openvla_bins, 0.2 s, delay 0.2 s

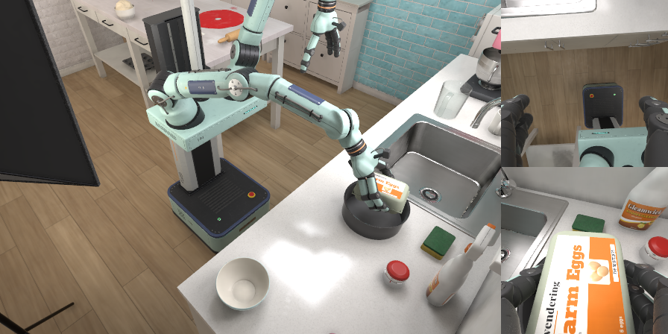R 430 88 1024, 58 77 25, -54 60 -59, 94, tips 0 -62 177, 15 58 178, -15 51 178. L 260 -406 1212, 2 71 70, -72 50 -49, 152, tips 0 92 177, 15 -91 178, -15 -91 178. Camera 911, -2 -71 -70

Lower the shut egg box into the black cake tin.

129 138 138 128 128 128 132 128 128 128 128 128 128 128 128 128 128 128 128 128 128 128 255 128 128 128 128 128 128 128 128 128
